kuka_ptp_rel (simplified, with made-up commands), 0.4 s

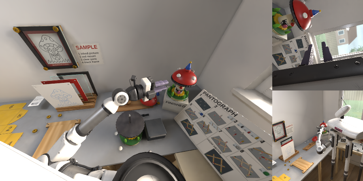R joints -102 70 75 142 61 28 -62, 624 0 1131, 64 -77 -1, -1 -1 100, 24. Torso joints 618. Base. Head 18 43. Camera 249 26 1416, 70 23 -68, 31 -95 0

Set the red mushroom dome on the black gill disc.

PTP_REL {A1 1.09, A2 6.18, A3 -1.46, A4 -1.77, A5 -0.31, A6 2.41, A7 -2.80}
GRIP(55.6)
